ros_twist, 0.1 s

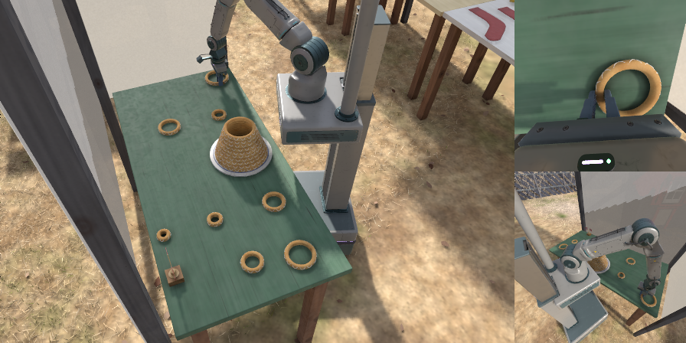R 431 -343 19, 1 -2 -100, 34 -94 2, 16. Base. Camera 293 1309 1207, -2 -66 -75, -100 3 0

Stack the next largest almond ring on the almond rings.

twist: {linear: {x: -0.032, y: 0.126, z: 0.121}, angular: {x: 0.00, y: 0.00, z: 0.00}}
gripper: {position: 0.013}
cmd_vel: {linear: {x: 0.000, y: 0.000}, angular: {z: 0.00}}
